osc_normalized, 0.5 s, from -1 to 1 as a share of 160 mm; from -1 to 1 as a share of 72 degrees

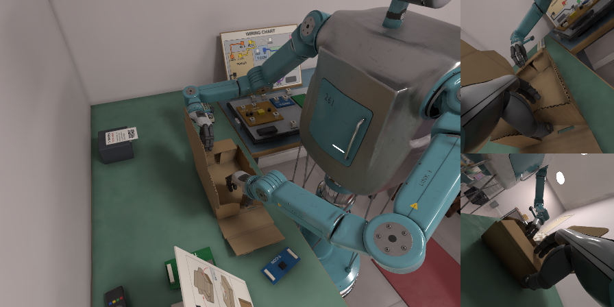R 444 -264 70, 20 57 -80, -9 82 57, 52, tips 15 13 125, 21 80 125, 4 80 125. L 408 -31 38, 4 -15 -99, -22 96 -15, 56, tips 15 -11 124, 21 -82 126, 4 -82 125. Base. Camera 662 467 728, -29 -68 -67, -92 39 1

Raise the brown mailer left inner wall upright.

[0.000, 0.000, 0.000, 0.000, 0.000, 0.000, 0.22, 0.000, 0.000, 0.000, 0.000, 0.000, 0.000, 0.000, 0.000, 0.000, 0.005, 0.095, 0.385, -0.029, -0.001, -0.014, 0.51, -0.001, -0.108, -0.002, 0.000, 0.096, 0.001, 0.000, 0.090, 0.000, 0.000, 0.000, 0.000]
